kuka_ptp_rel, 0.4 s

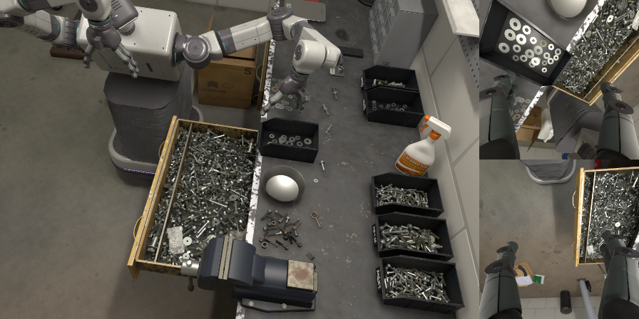R joints 163 9 -77 83 137 -110 -1, 486 62 486, 0 0 -100, 0 100 0, 126, tips 0 -75 146, 12 74 147, -12 74 147. L joints 84 120 -42 92 -61 106 -74, 406 602 330, 9 -18 -98, 51 -83 20, 126, tips 0 75 145, 12 -74 147, -12 -74 147. Torso joints 38. Camera 1351 498 1297, -59 -1 -81, -12 99 8

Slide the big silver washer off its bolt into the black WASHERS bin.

R: PTP_REL {A1 -0.03, A2 0.10, A3 0.00, A4 0.14, A5 0.01, A6 0.05, A7 0.03}
L: PTP_REL {A1 15.36, A2 -15.32, A3 -12.58, A4 -0.81, A5 -8.92, A6 -1.43, A7 27.11}
